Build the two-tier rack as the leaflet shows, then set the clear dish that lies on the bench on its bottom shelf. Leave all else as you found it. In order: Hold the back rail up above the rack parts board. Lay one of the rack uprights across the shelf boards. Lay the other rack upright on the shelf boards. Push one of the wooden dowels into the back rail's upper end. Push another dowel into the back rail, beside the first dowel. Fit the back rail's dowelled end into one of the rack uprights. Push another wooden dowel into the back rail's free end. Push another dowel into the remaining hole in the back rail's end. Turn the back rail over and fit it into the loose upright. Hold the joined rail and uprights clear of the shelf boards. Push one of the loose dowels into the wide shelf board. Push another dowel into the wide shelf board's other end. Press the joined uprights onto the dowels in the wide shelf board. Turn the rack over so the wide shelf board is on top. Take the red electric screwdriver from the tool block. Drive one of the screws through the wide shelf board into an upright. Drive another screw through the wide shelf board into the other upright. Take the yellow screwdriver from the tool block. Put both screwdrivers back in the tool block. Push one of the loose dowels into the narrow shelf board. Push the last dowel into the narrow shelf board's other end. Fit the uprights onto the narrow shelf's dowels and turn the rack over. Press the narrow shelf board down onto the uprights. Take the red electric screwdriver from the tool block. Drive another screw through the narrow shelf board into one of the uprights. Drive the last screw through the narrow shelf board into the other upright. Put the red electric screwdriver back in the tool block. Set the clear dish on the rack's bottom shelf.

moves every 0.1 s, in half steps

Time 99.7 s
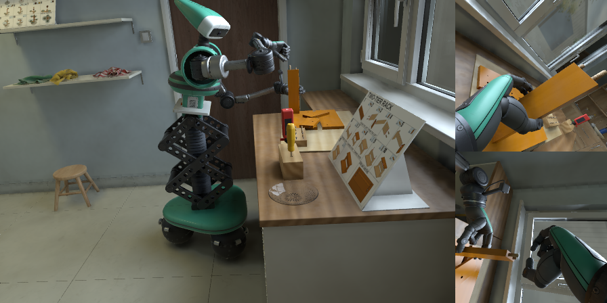C520 R582548726568569476546484587007t517531606i518563608m506544574r490540566l479539559e539536633 L589590725477501403403500523054t514489624i523420625m506420626r490457556l478458551e493606780

R510498497526516551500
R510496497523516548500
R512500496521514545500
R510502497520514541500
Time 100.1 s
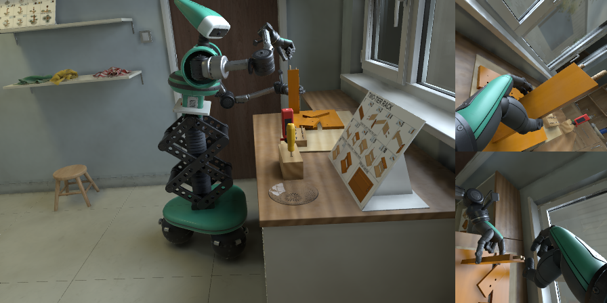C520 R583548726536592485561489578007t517531606i518563608m506544574r490540566l479539559e539537636 L589590725477501403403500523054t514489624i523420625m506420626r490457556l478458551e493606780

R509502495519514536500
R507500497516512533500
R507502497515510532500
R506506498513508526500
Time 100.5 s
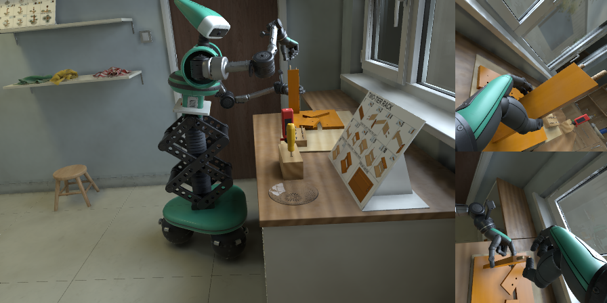C520 R584549725511599495570496572007t517531606i518563608m506544574r490540566l479539559e540540637 L589590725477501403403500523054t514489624i523420625m506420626r490457556l478458551e493606780

R506514498509508521500
R503522497506504513500
R502528499
R500520500
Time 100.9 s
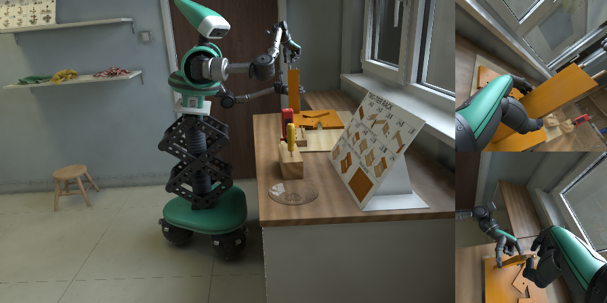C520 R584554725500600500572500569007t517531606i518563608m506544574r490540566l479539559e540543637 L589590725477501403403500523054t514489624i523420625m506420626r490457556l478458551e493606780

hold
hold
hold
Rt500505500i500495500
hold
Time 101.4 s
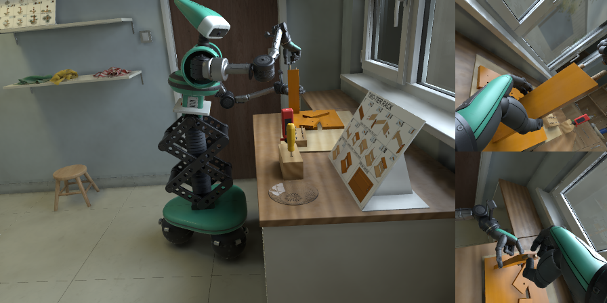C520 R584555725500600500572500569005t517532606i518562608m506544574r490540566l479539559e540543637 L589590725477501403403500523054t514489624i523420625m506420626r490457556l478458551e493606780

Ri501494499 Lt503469494
Ri501494499
Ri501495500
R499500498t500501500i500495500
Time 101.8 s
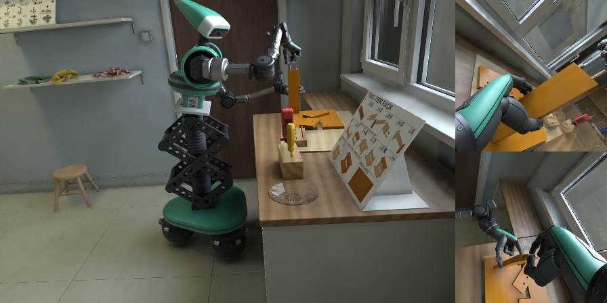C520 R584555725500600500572500569000t517537606i519554608m506544574r490540566l479539559e540543637 L589590725477501403403500523054t515489624i523420625m506420626r490457556l478458551e493606780

Rt500502500
Rt500503500
R501504502t500504500
R503514503t500504500
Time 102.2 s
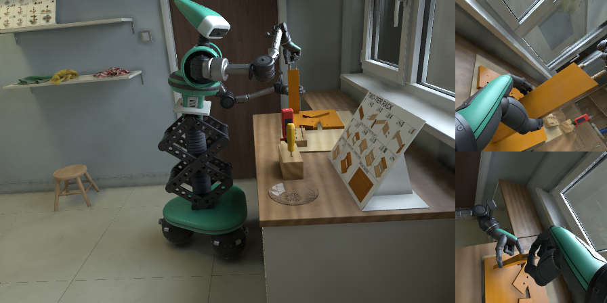C520 R584555725500600500572500569000t517539606i519552608m506543574r490540566l479539559e540544637 L589590725477501403403500523054t515489624i523420625m506420626r490457556l478458551e493606780

R500522503t500500499i500499499
R498524501t501501499i501497499m500500498r500500498l500500499
R500530500t502511493i503488493m500500497r500500497l500500498
R502534499t502511495i502489495m500500497r500500497l500500497
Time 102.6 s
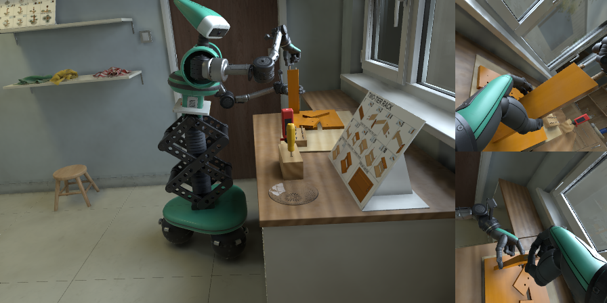C520 R584557726501600500572499569000t517540605i520551606m506543572r490540564l479539558e539545637 L589590725477501403403500523054t514489624i523420625m506420626r490457556l478458551e493606780

R502540499t501508497i501492497m500500497r500500497e496514488
R502542499500500503500t501509497r500501498l500501498
R500546497i501491497
R502550499t501510497i500491497
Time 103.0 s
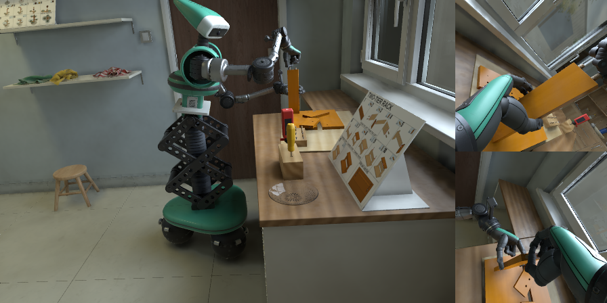C520 R584559726501600502572498569000t517540604i521550605m506544569r490541562l479540556e539546635 L588590725477501403403500523054t514489624i523420625m506420626r490457556l478458551e493606780

R503552497t502510496m500500499r500500499
R503556497t502511496i501490496
R502554496i501489496l500500499
R502552496495502504500t500500504i499500504m500500506r500499505l500499504
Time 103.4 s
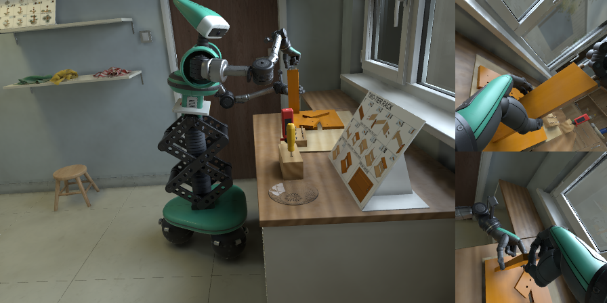C520 R584561726502600502572497569000t517540602i520551603m506544568r490541561l479540555e539547635 L588590725477501403403500523054t514489624i523420625m506420626r490457556l478458551e493606780

R505550496
hold
hold
R503522497t501490505i498512504
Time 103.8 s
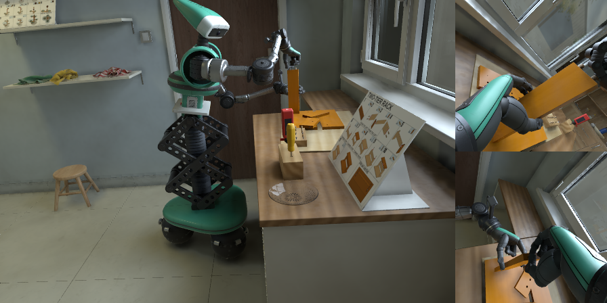C520 R584561726502600502572497569000t517540602i520551603m506543574r491540566l478539559e539547635 L588590725477501403403500523054t514489624i523420625m506419626r490457556l478458551e493606780

R504496492t501488506i497515505
R503484475499506498500t501487506i496517505
R500482452502510493500t501490504i499505501
R498508424504516489500t500500499i500498500
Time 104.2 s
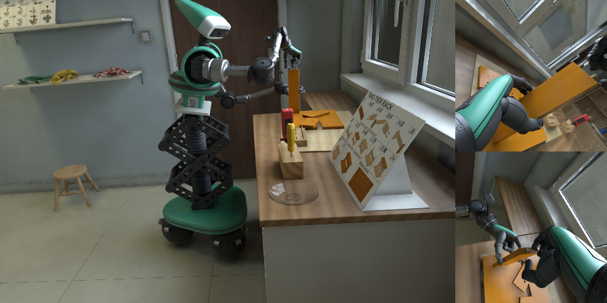C520 R585559721503600501575497566013t518527608i517567608m506544574r491540566l478539559e538547632 L589590725477501403403500523054t515489624i523420625m506420626r490457556l478458551e493606781

R499540403507520487500t500503498e454530404 L499496498
R500558395507522487500t499504499 L500478497
R502562393507524487500 L500460497502500496500
R500562395507524487500 L502460490507500484500
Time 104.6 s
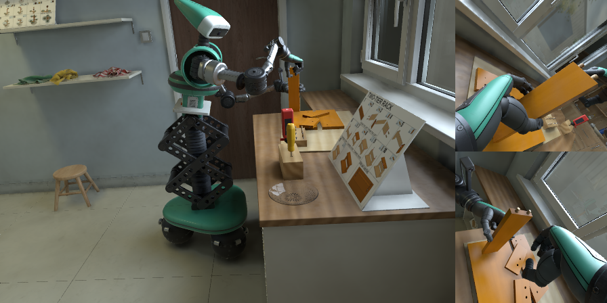C520 R585569700513599505584486553008t517531607i518564608m506543574r491540566l478539559e526554611 L589586724477501403403501523054t515489624i523420625m506420626r490457556l478458551e494605781

R500562395506524485500 L505470481513500469500
R500560395504522486500 L506480469519500457500
R501560396506522488500 L508486465521500450500e516492507
R501560399507522487500 L508490465523498446500e516492510
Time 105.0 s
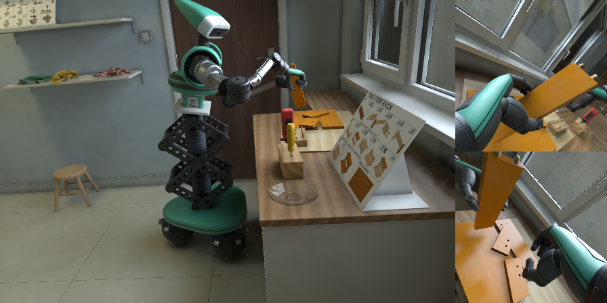C520 R586582678525597507589475537008t517531607i518564608m506543574r491540566l478539559e506557594 L590582719480520404407526525054t515489624i523420625m506420626r490457556l478458551e497604781

R499558403507522487500 L507492464525498444500
R499552409506520488500 L507490461526500443500
R501550415504520489500 L506492459528500442500e516494497
R501546422504518489500 L507492461525498442500e515492506
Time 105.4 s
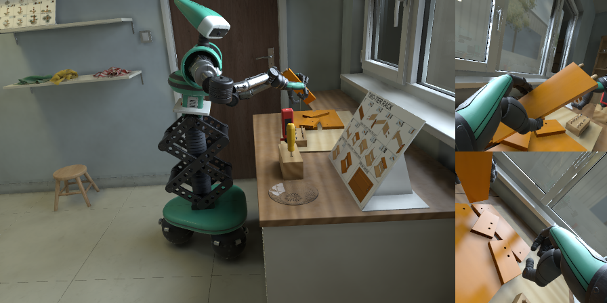C520 R586593658535594507591465522008t517531607i518564608m506543574r491540566l478539559e490553586 L592581711494543410425557532054t515489624i523420625m506420626r490457556l478458551e501603780

R500542430504516489500 L506494462525498442500e512494498
R500536439504514492500 L506490462525500442500
R499532447502512493500 L505492458526500440500e512494493
R501520469 L505494458526500440500e514492504
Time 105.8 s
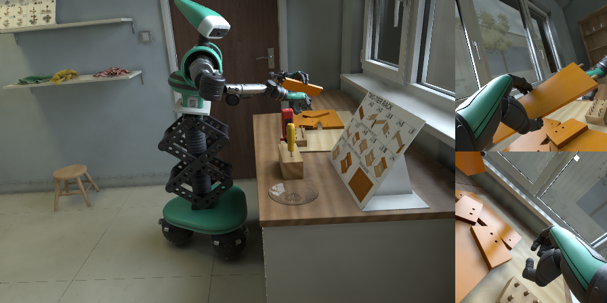C520 R586601644541591505590458511008t517531607i518564608m506543574r491540566l478539559e482549583 L594580702517556419455577544054t515489624i523420625m506420626r490457556l478458551e503601779

L504496461525498442500e511494501
R500500500 L506496462525498442500
L504494461525500442500
L503494459526500443500e516490500
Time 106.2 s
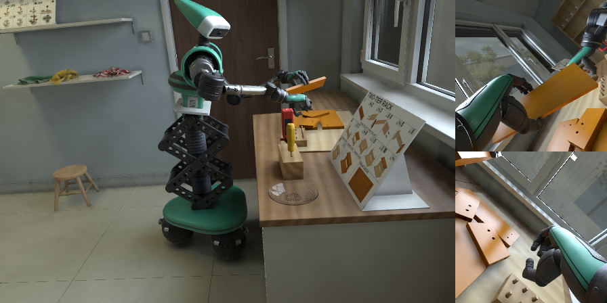C520 R586602643542591505590458511008t517531607i518564608m506543574r491540566l478539559e481549583 L596579694543557430489580559054t515489624i523420625m506420626r490457556l478458551e506600778

L503498459528500442500e515488506
L506498462526500440500e511494494
L506498459525500442500e513492494
L506500459525500442500e517488502
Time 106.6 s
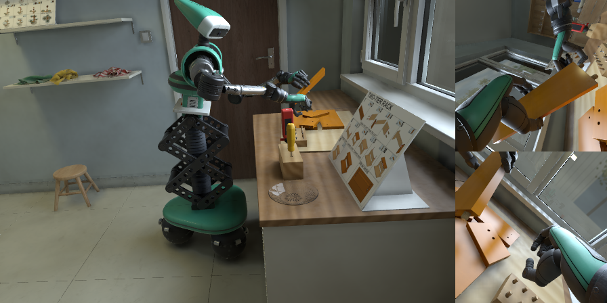C520 R586602643542591505590458511008t517531607i518564608m506543574r491540566l478539559e482549583 L598579686566546440521565573054t515489624i523420625m506420626r490457556l478458551e509598777

R500498500502500499500 L506500462525500442500e516490497
L506500462525500444500e516488497
L505498465523498448500m500515496e517488496
L506500469521498452500e516488495
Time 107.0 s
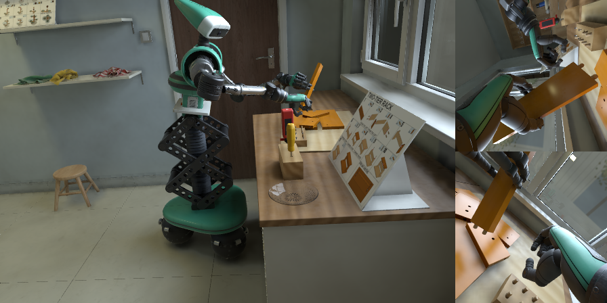C520 R586602643542590505590457510008t517531607i518564608m506543574r491540566l478539559e481549583 L600578678581525447542538582054t516489624i524420625m506420626r490457556l478458551e513596777

L505500471521500455500e519486498
L506498475519500459500e516488495
L505504478515500465500e508496488
L504510479512500470500e501502482
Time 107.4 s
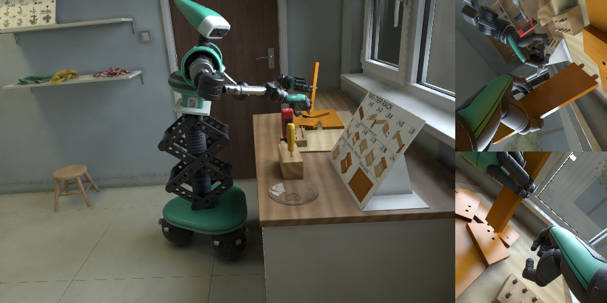C520 R586602643542590505590457510008t517531607i518564608m506543574r491540566l478539559e481549583 L602578672586506449550513586054t516489624i524420625m507420626r490457556l478458551e515594775

L503518485511500476500e496506483
L501524492509500485500
L500530497503500495500
L500520500
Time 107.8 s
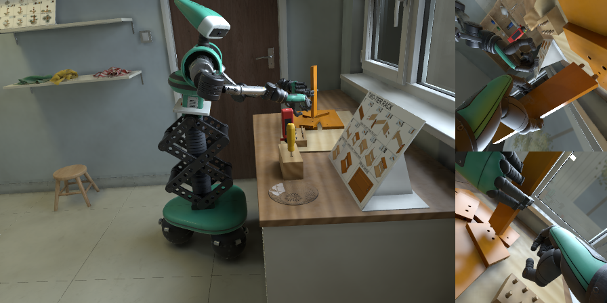C520 R586602643542590505590457510008t517531607i518564608m506543574r491540566l478539559e481549583 L602583670586498449551502586054t516489624i524420625m507420626r490457556l478458551e514595772

L498508501t500469494
hold
hold
hold
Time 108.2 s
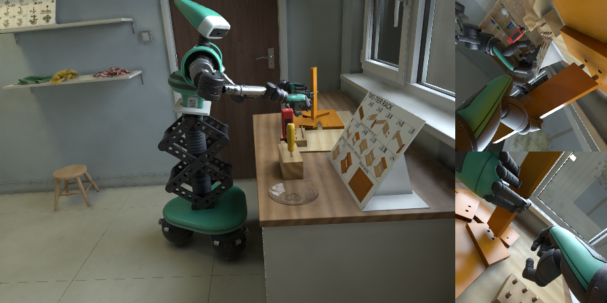C520 R586602643542590505590457510008t517531607i518564608m506543574r491540566l478539559e481549583 L602584670586498449551503586054t515489624i524420625m507420626r490457556l478458551e513596772

hold
L499500498
L499500496501500502500
L498500494
L497498497503502500500
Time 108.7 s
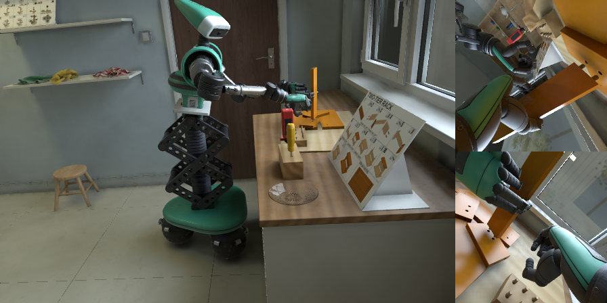C520 R586602643542590505590457510008t517531607i518564608m506543574r491540566l478539559e481549583 L602584669586499449551502586054t515489624i524420625m507420626r490457556l478458551e514596772

L497498497
L499498498501500502500
L499502498
L499504498
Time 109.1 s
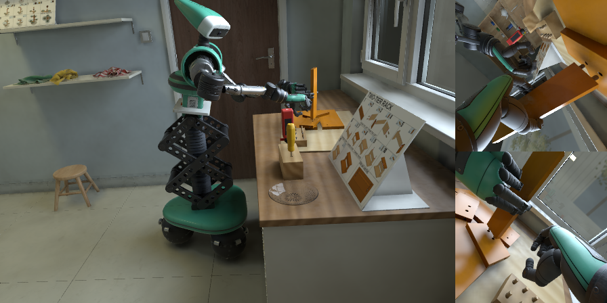C520 R586602643542590505590457510008t517531607i518564608m506543574r491540566l478539559e481549583 L602585669586501449551502586054t515489624i524420625m507420626r490457556l478458551e514595772

L499506498
L498506501
L498504501
L500504500
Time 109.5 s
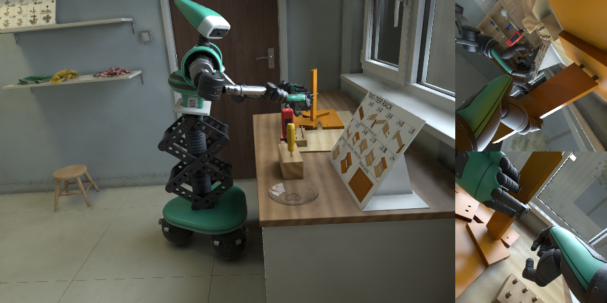C520 R586602643542590505590457510008t517531607i518564608m506543574r491540566l478539559e481549583 L602586669586500449551502586054t515489624i524420625m507420626r490457556l478458551e513596772

L500504500
L500506500
hold
hold
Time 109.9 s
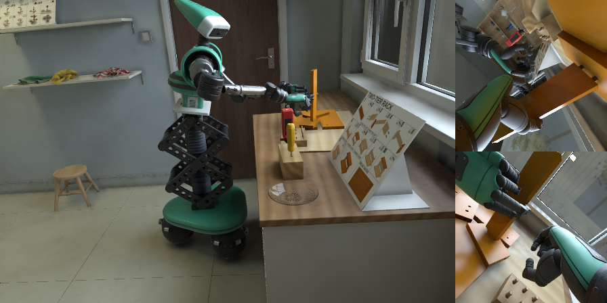C520 R586602643542590505590457510008t517531607i518564608m506543574r491540566l478539559e481549583 L602587669586500449551502586054t514489624i523420625m506420626r490457556l478458551e513596771

hold
hold
hold
Lt503469494
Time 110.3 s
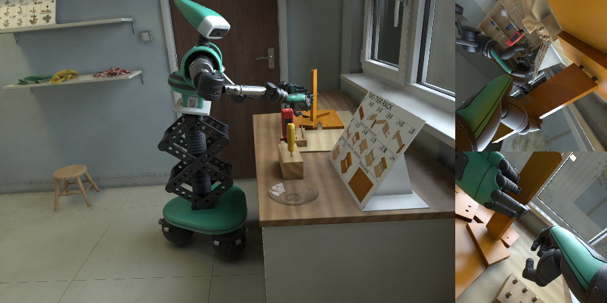C520 R586602643542590505590457510008t517531607i518564608m506543574r491540566l478539559e481549583 L602587669586500449551502586054t514489624i523420625m506420626r490457556l478458551e513596771

hold
hold
hold
hold
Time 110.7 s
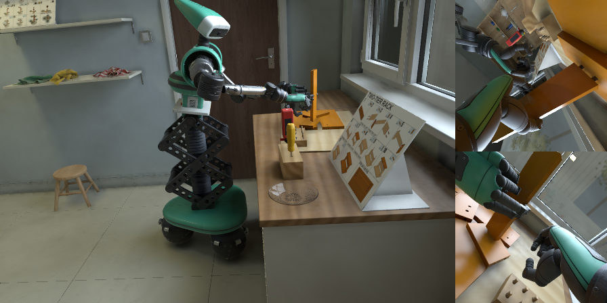C520 R586602643542590505590457510008t517531607i518564608m506543574r491540566l478539559e481549583 L602587669586500449551502586054t514489624i523420625m506420626r490457556l478458551e513596771

R487476513497490505500t500498500i500498500
R474450526493478511500t500502500i501494500
R466430538490466513500
R470420545490460516500t500504499i501494499
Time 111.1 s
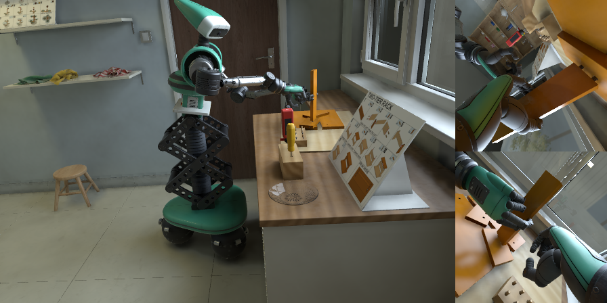C520 R581591649534594507589465529004t517532607i518558608m506543574r491540566l478539559e480544582 L602587669586500449551502586054t514489624i523420625m506420626r490457556l478458551e513596771

R488408548489456519500t500503499i500494499
R506402552488452520500t500503500i500495500 Lt504469494
R524400552486450521500t500503500i500495500e599528531
R539400551486450521500t500503500
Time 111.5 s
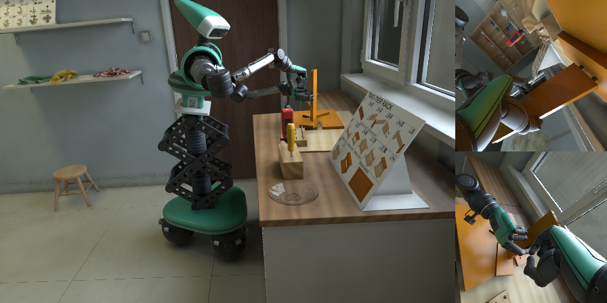C520 R582571659518598507578482560000t517536606i519552608m506543574r491540566l478539559e491547585 L602587669586500449551502586054t514489624i523420625m506420626r490457556l478458551e513596771

R550410547489454519500t500503500i500498499
R560424539491460518500t500503500
R563438531492468512500t500504500
R561448525492474509500t500505500
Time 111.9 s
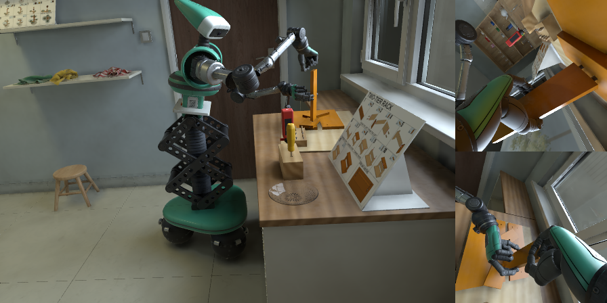C520 R595555667505600503559494580000t517540607i519552608m506543574r491540566l478539559e517547600 L602587669586500449551502586054t514489624i523420625m506420626r490457556l478458551e513596771

R558460520493478508500t500502499i500498499
R552470517493480508500i501496498m500500497r500501498l501500498
R537494511497486505500t501501498r500500497
R519518505m500500497l500500497
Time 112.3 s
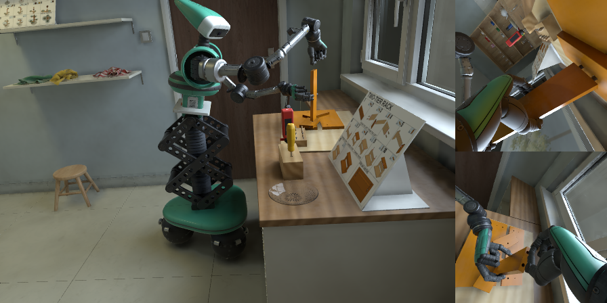C520 R604551670499600500549500587000t517539606i520551608m506544571r491540564l479539557e529542613 L602587669586500449551502586054t514489624i523420625m506420626r490457556l478458551e513596771

R507524499i500498499m500500497r499500497
Rl500501498
Rm500500498r500501498
R500500500498500501500r500501499
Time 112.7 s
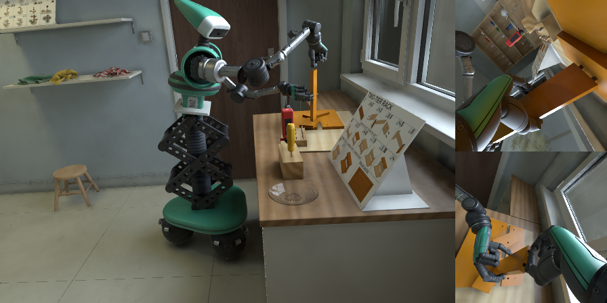C520 R604554670500600500549500587000t518539606i519551608m506544569r490541561l479540555e529543613 L602587669586500449551502586054t514489624i523420625m506420626r490457556l478458551e513596771

hold
R500500500500500500500
Rt500502499 L500502500
hold
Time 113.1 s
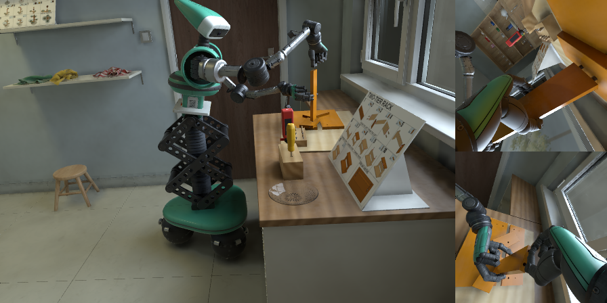C520 R604554670500600500549500587000t517539606i519551608m506544568r490541561l479540555e529543613 L602587669586500449551502586054t514489624i523420625m506420626r490457556l478458551e513596771

hold
R499508498
R497516497i500499499
R500520497t500501499 Lt505469494
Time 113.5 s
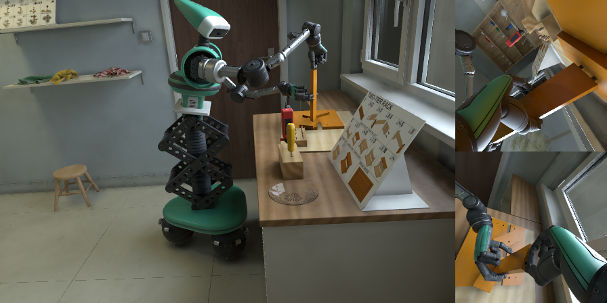C520 R604556670500600500549500587000t517539606i519551608m506544568r490541561l479540555e529544613 L602587669586500449551502586054t514489624i523420625m506420626r490457556l478458551e513596771

R502520499 L500504500
R500520500 L500506500
R499524498t501506497i501495498 L500506500
R502528496t503517490i503486491 L502508499
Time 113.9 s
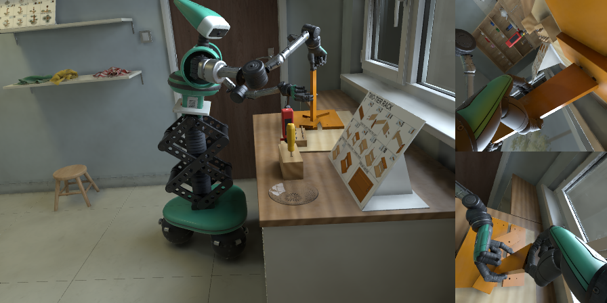C520 R603558670501600501549499587000t517540605i520550606m506544568r490541561l479540555e528546612 L601587669586500449551502586054t515489624i524420625m507420626r490457556l478458551e513596771

R503534495498500501500t504525482i505479483m500500498r500501498l500500499 L502508499
R502538496t505526481i506478482m500500497l500501498e492508491 L502510499
R502542496m500500497r500501497 L502510499
R503544495m500500497l500501498 L502510499
